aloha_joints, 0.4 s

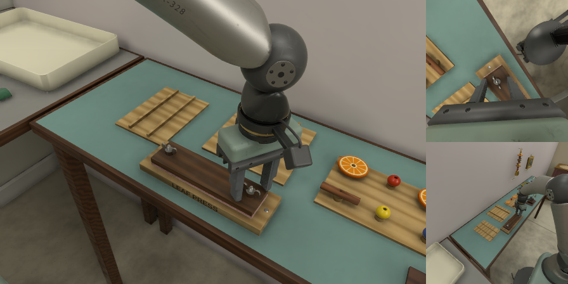R joints -10 26 -48 111 24 53 71, 442 -224 54, 0 0 -100, -85 52 0, 44. Torso joints 387. Camera 113 -354 455, 63 40 -66, 55 -83 3
[-0.166, 0.461, -0.834, 1.937, 0.420, 0.929, 1.244, 0.40, 0.387]

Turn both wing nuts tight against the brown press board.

[-0.164, 0.465, -0.830, 1.942, 0.425, 0.919, 1.241, 0.40, 0.387]
